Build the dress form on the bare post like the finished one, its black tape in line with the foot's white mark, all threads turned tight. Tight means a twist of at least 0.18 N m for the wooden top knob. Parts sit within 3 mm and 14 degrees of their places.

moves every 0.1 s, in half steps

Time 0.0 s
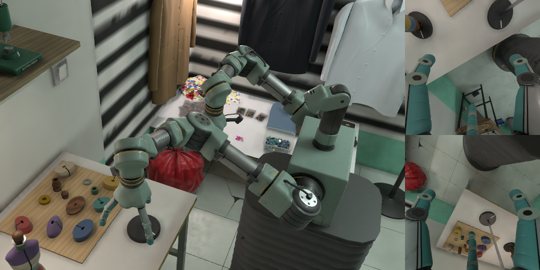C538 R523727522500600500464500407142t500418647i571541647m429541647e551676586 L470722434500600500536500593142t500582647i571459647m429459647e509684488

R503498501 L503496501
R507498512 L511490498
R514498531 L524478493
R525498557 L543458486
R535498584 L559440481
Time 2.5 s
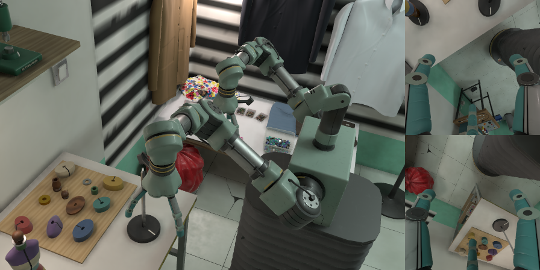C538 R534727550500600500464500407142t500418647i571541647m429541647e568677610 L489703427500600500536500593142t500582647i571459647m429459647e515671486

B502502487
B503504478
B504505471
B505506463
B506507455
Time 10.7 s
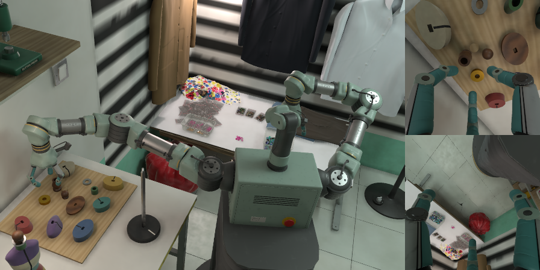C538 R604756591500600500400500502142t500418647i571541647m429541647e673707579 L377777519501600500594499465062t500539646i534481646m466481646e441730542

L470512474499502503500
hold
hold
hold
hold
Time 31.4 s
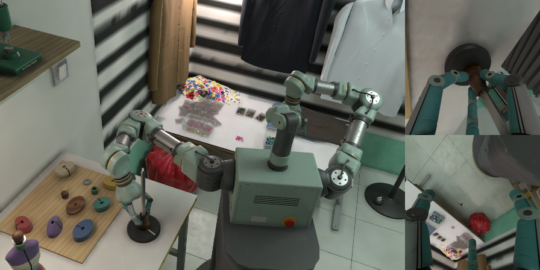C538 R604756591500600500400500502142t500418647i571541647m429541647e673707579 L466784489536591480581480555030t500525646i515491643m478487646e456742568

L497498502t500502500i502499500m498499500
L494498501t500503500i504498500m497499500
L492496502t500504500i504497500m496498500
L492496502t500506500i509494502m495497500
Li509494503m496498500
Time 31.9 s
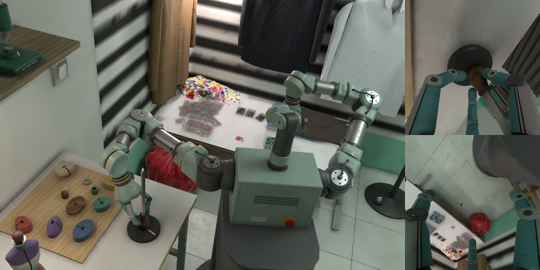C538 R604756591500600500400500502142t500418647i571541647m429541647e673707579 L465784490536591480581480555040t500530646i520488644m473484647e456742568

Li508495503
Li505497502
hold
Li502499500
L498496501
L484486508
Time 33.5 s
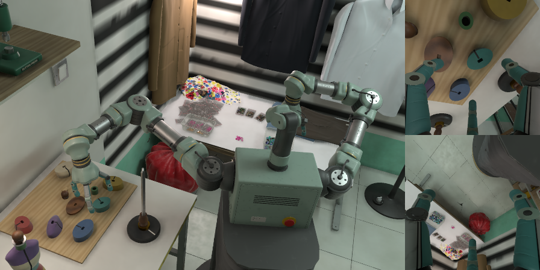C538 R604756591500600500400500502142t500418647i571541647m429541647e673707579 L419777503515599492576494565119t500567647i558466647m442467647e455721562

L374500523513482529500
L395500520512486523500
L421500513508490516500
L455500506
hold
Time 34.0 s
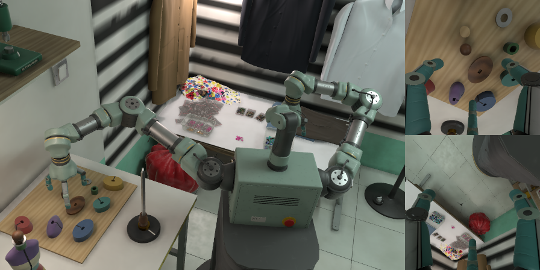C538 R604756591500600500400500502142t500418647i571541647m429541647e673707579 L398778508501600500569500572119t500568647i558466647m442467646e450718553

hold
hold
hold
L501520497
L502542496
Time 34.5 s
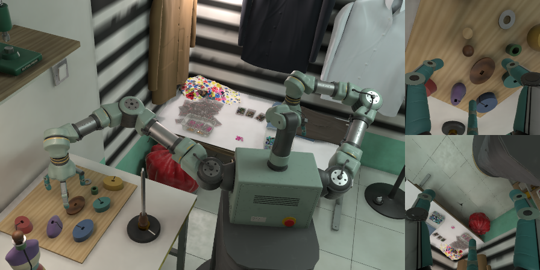C538 R604756591500600500400500502142t500418647i571541647m429541647e673707579 L397779508500600500569500572119t500568647i558466647m441467646e450719553

L502558496
L503558498501502502500
L503548498
L503536498t500495499i497502499m504502500
L502524499t500488499i490506499m511506500
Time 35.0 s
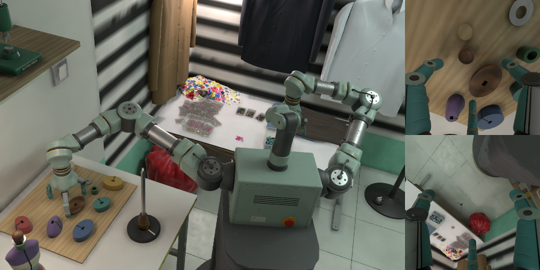C538 R604756591500600500400500502142t500418647i571541647m429541647e673707579 L397791508499600500570500572117t500567647i557467647m442467646e449725555

L502514499i490506500
Lt500501500i498501500m502501500
Lt500500501i496502501m504503501
Lt500497501i494503501m507505501
Lt500492500i491505500m510506500
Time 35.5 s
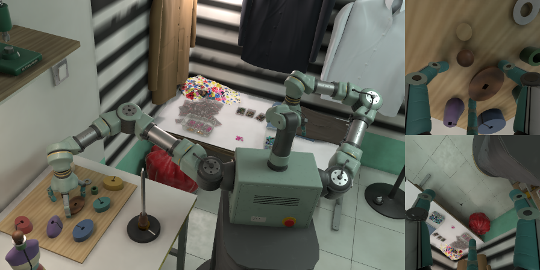C538 R604756591500600500400500502142t500418647i571541647m429541647e673707579 L397793508499600500570500571102t500561647i549471647m450471647e449726555

Lt500491500i492505500m509506500
Lt500490499i493504499m509507499
Lm509509500
L501496497m508510500
L501486497t500494500i501499500m505509500
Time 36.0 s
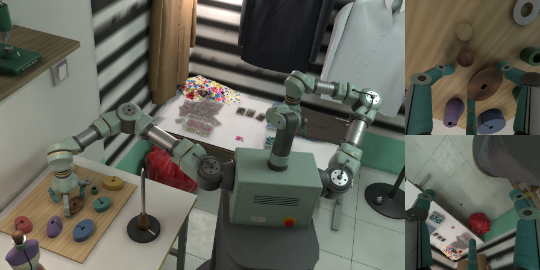C538 R604756591500600500400500502142t500418647i571541647m429541647e673707579 L397793508499600500570500571090t500558646i539477646m453469647e449726555

L502472499t500495501i504498501m503508500
L505450497t500496501i505497501m502507500
L512428497500502500500t500497500i505498500m502506500
L525406492500508500500i503498500m502505500e516460507
L542392488500512500500i503499500
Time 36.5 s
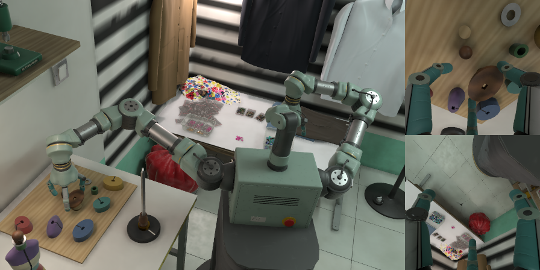C538 R604756591500600500400500502142t500418647i571541647m429541647e673707579 L399782508499600500571501570095t500559646i544475647m451470647e450720555

L558388483500516500500t500495500i499500500m505506500
L567388483500516500500t500493501i497502500m507507500
L573392481499516498500t500492501i494503500m509509500
L575392480499516498500t500492500
L576394479499518498500t500493500i498501500m508508500
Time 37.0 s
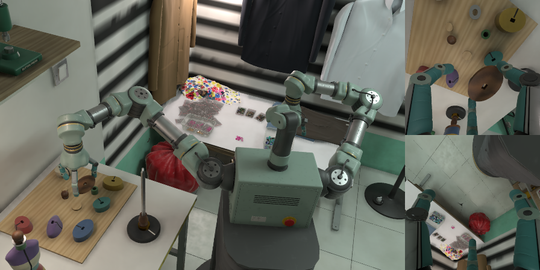C538 R604757591500600500400500502142t500418647i571541647m429541647e673707579 L411760505499600500578501562092t500558647i541476647m451471647e457708557

L576396479499518498500t500495500i502499500m505507500
L580396477501518497500t500496500i504498500m504506500
L581398479501516497500i504498500m503506500
L583398478500516500500t500497500i504498500m503505500
L583400478500516500500m502504500
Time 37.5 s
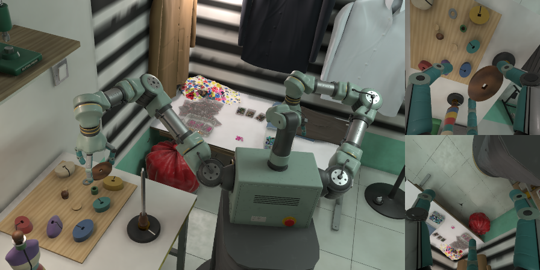C538 R604756591500600500400500502142t500418647i571541647m429541647e673707579 L429736500500600500586500550095t500559647i543475647m451470647e466694556

L584402477499516498500t500496500i501500500m504505500
L589408476499516498500t500493500i497502500m507508500
L597416474499516498500t500492500i494503499m510509500
L603428473500516500500t500491500i494503499
L601452474500514500500t500493500i497501500m508508500e528478499
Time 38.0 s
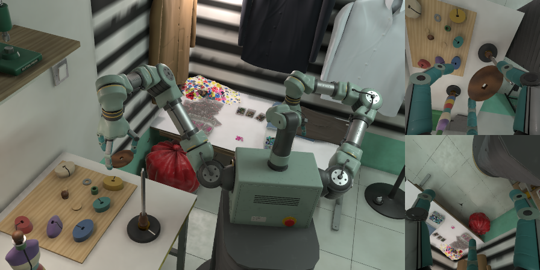C538 R604756591500600500400500502142t500418647i571541647m429541647e673707579 L447718496500600499591500540092t500558647i541476646m452471647e476682554

L593476476499512498500t500494500i501499500m505507500
L573496481t500495500i504498500m503507500
L552502485t500496500i505498500m502506500
L529502490t500497500i504498500m502505500
Li503498500
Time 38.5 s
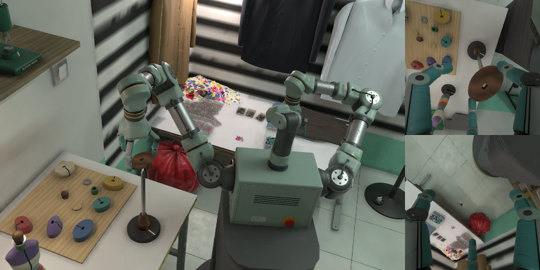C538 R604757591500600500400500502142t500418647i571541647m429541647e673707579 L464715491500600499594500534095t500559647i543475646m451471647e477682554

L505498497m503504500
Lt500495500i499500500m505505500
Lt500494500i497502500m507507500
L502500499t500492500i495503500m509508500
L502510499501504502500
L502522499504506502500t500494500i499501500m507507500
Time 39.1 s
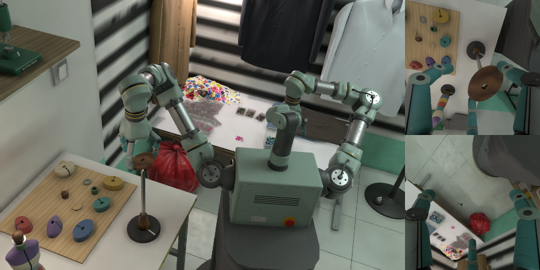C538 R604756591500600500400500502142t500418647i571541647m429541647e673707579 L464715491500600499594500534092t500558646i541476646m452470647e477682554

L502526499504508502500t500495500i502499500m505507500
L503522498t500496500i503498500m503506500
L503518498i504498500m502505500
L503514498t500497500i503498500
L502512499i503498500m502504500
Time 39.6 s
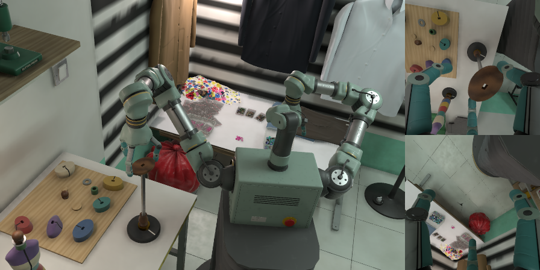C538 R604756591500600500400500502142t500418647i571541647m429541647e673707579 L464720491499600501595501531095t500559646i544475646m451471646e474685555

L502512499t500496500i501499500m504504500
L501516497t500494500i498501500m506506500
L502518496t500493500i495503500m509508500
L502520496t500492500i494504500m510509500
L503524498i496502500m509508500
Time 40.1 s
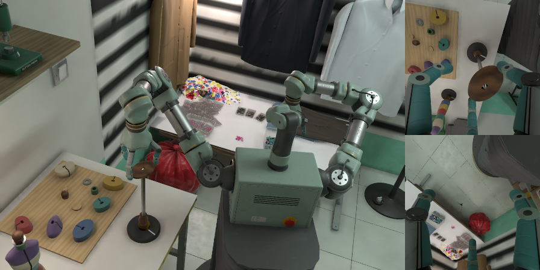C538 R604756591500600500400500502142t500418647i571541647m429541647e673707579 L464724491499600501595501531093t500558646i542475646m452471646e472688556

L502530499495500496500t500494500i500500501m506507500
L500538500489500490500t500495500i503498500m504507500
L498548501482500483500t500496500i504498500m502506500
L497560502478500476500i504498500m502505500e452604536
L498568501474500473500t500497500m502504500
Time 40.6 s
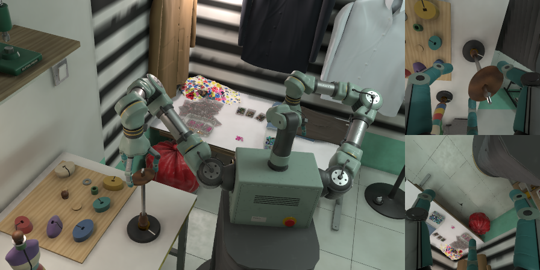C538 R604756591500600500400500502142t500418647i571541647m429541647e673707579 L464734492508599492595495531095t500559646i543475647m450471646e465700561

L500574500474500473500i502499500
L502584499482500483500t500495501i499501500m507505500
L501594497492500491500t500493501i496502500m510506500
L502602496t500492501i494503500m511507500
L502606496t500492500
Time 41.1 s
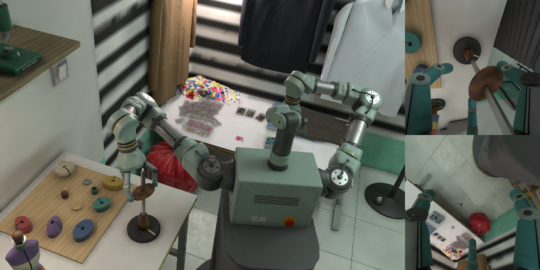C538 R604756591500600500400500502142t500418647i571541647m429541647e673707579 L464753491520596480594487532093t500558647i542476647m452471646e459722567

L502606499t500493500i499501500m507507500e500568519
L502604499t500495500i502499500m504507500
L502586499t500496500i504498500m503506500
L502566499t500497500i504497500m502505500
L502542499i504498500
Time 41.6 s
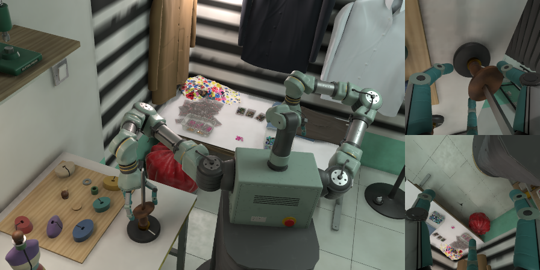C538 R604756591500600500400500502142t500418647i571541647m429541647e673707579 L464775491521596480594487532094t500558647i543475647m451471646e458735570

L502526499t500497500m502504500
L502514499t500496500i501500500m504505500
Li499501500m504504500
Lt500499500i499500500m502501500
L500498500t500501500i500499500m499500500
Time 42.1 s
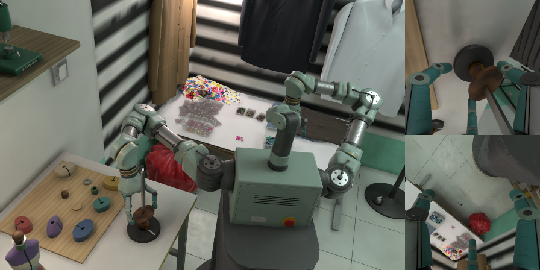C538 R604756591500600500400500502142t500418647i571541647m429541647e673707579 L464779492520596480594487532095t500559647i544475647m451470646e459736570

L497498502t500503500i502498500m498499500
L495496503t500504500i504498500m497499500
L493496504t500504500i505498500m496498500
L494496506t500508500i513493500m491496500
Lt500506500m493497500
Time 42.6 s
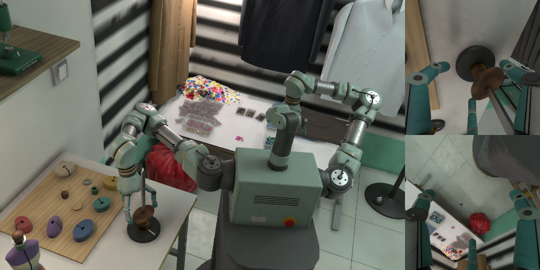C538 R604756591500600500400500502142t500418647i571541647m429541647e673707579 L463778493520596480594487532107t500565647i550471647m446468647e460736571

Lt500503500
hold
hold
hold
L486486511
L468476524t500498500m501501500
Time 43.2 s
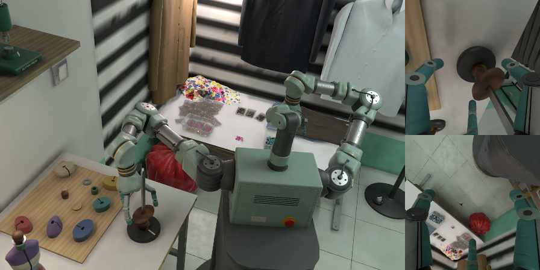C538 R604756591500600500400500502142t500418647i571541647m429541647e673707579 L462778493520596480594487532119t500567647i558466647m442466647e460735572

L441462529503502501500t500494500i495503501m506503501
L422454522505508501500t500498500i499501500m502501500
L418458496509520504500t500496501i495503501m506503501
L424468471514530503500t500502500i501499499m498499500e467464457
L435478451518538506500
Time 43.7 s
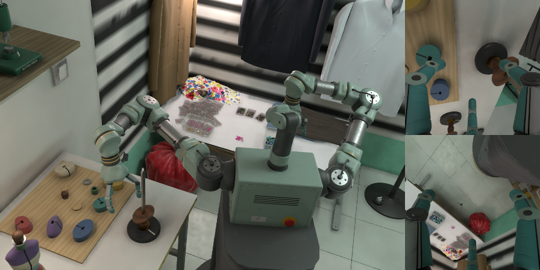C538 R604757591500600500400500502142t500418647i571541647m429541647e673707579 L446770496518597483597486522110t500563647i555469648m446469647e460726570

L441482442519540507500
L446486439517542508500
L448488438517542508500
L448492438515542510500
L448498438515540510500
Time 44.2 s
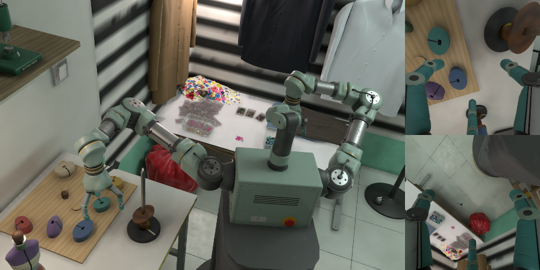C538 R604757591500600500400500502142t500418647i571541647m429541647e673707579 L433768484509599492599490490115t500565647i557467647m443467647e449720553

L452512440514540512500
L460526450513540511500
L475538466511532510500
L490540483506520506500
L499530494502510503500
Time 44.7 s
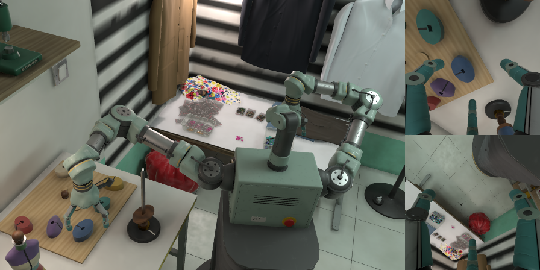C538 R604756591500600500400500502142t500418647i571541647m429541647e673707579 L425774475501600500593499464115t500565647i557467647m443467647e443721541

hold
hold
hold
hold
L501520497
L501542497501500502500
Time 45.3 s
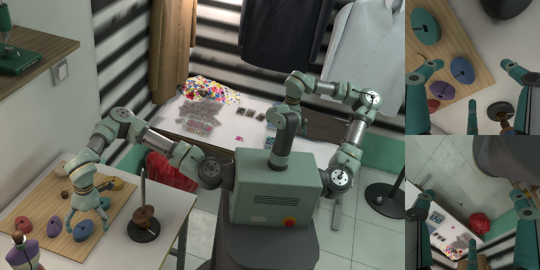C538 R604756591500600500400500502142t500418647i571541647m429541647e673707579 L425777475501600500593499462115t500565647i557467647m443467647e443722541

L501560497
L502560499
L502550499
L502536499t500495500i496502500m502502500
L502522499t500487500i489506500m509506500
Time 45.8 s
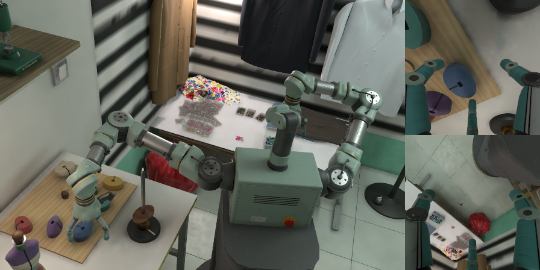C538 R604756591500600500400500502142t500418647i571541647m429541647e673707579 L425789475500600500593500462114t500565647i556467646m443467647e442727542

L502512499i489506500
L502506499i496503500m509505500
Lt500505500i499501500m500499500
Lt500506500i494503500m505502500
Lt500502500i490505500m508504500
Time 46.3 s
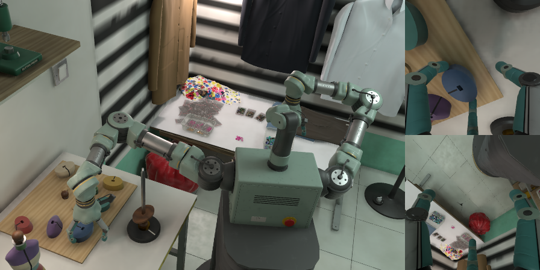C538 R604756591500600500400500502142t500418647i571541647m429541647e673707579 L425791475500600500593500462099t500556647i550472646m449471647e442728542

Lt500498500m509504500
Lt500494500i488506500m511506500
L502498496
hold
hold
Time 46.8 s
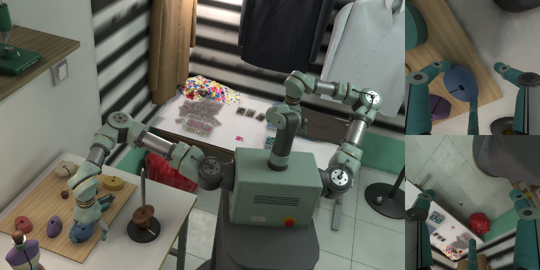C538 R604757591500600500400500502142t500418647i571541647m429541647e673707579 L425791475500600500593500462093t500553647i548475646m450474647e442728542

hold
hold
L502486499
L502474499
L502454499498496501500
L502440499500488500500
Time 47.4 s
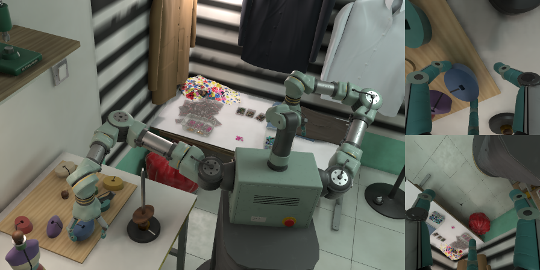C538 R604756591500600500400500502142t500418647i571541647m429541647e673707579 L425786475500600500593500463092t500553647i548477647m449475647e442726542

L502438499500476500500
L502442499500464500500
L503448498500458500500
L504450500500456500500
L507450500500456500500
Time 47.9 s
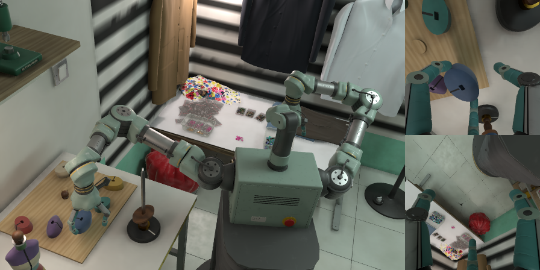C538 R604756591500600500400500502142t500418647i571541647m429541647e673707579 L425775475500600500599500487092t500553647i547477647m449475647e443720542

L507450500500454500500
L510450501501454502500e509476504
L512452500500454500500
L513452502500456500500
L513452502500456500500
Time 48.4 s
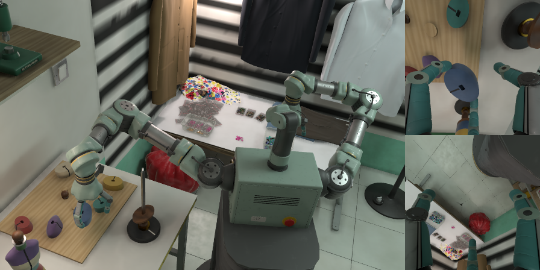C538 R604756591500600500400500502142t500418647i571541647m429541647e673707579 L427764476500600499597500525092t500553647i547477647m449475647e445714542

L514450503500456500500
L514450503500454500500
L515452505500454500500
L516452504500454500500
L516454504500456500500
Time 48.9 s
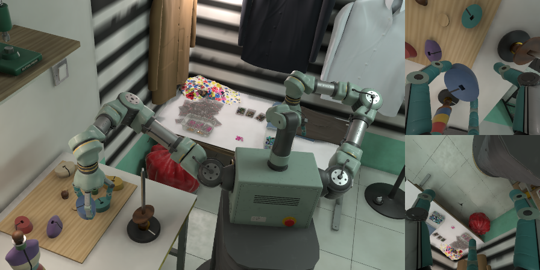C538 R604757591500600500400500502142t500418647i571541647m429541647e673707579 L430755477500600499585500553092t500553647i547477647m449475647e449707543

L516452504500456500500
L518452503500454500500
L518452503500454500500
L518454503500454500500
L518454506501456502500
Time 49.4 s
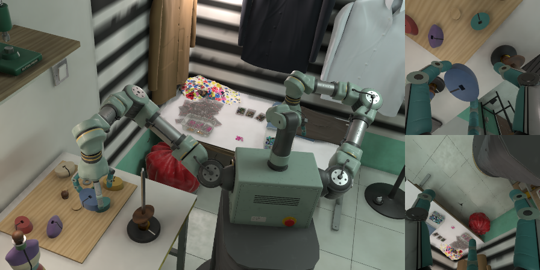C538 R604756591500600500400500502142t500418647i571541647m429541647e673707579 L433744478500600499559500581092t500553647i547477647m449475647e453699543

L518454506500456500500
L519452505500456500500
L519454505500454500500
L519454505500454500500
L519454505500454500500
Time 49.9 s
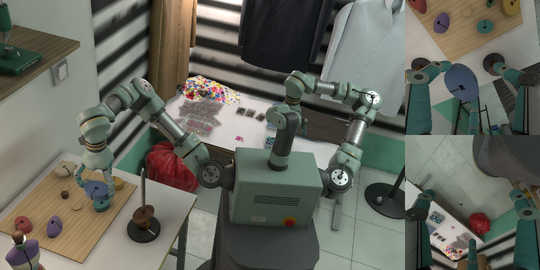C538 R604756591500600500400500502142t500418647i571541647m429541647e673707579 L437735480500600499528501596092t500553647i547477647m449475647e459692544

L522454505500456500500
L522454505500456500500
L522454505500456500500
L520454506500454500500
L522456505500454500500
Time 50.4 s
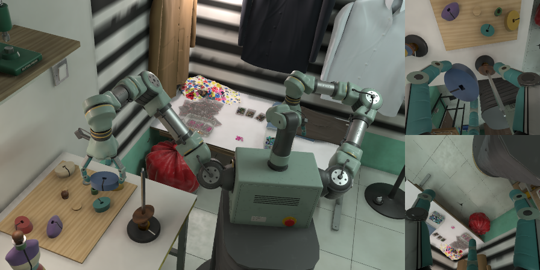C538 R604756591500600500400500502142t500418647i571541647m429541647e673707579 L441725482500600499494501600092t500553647i547477647m449475647e465686544

L523456507500454500500
L525456506500454500500
L526456508500456500500
L527458507500456500500
L529460508501456502500
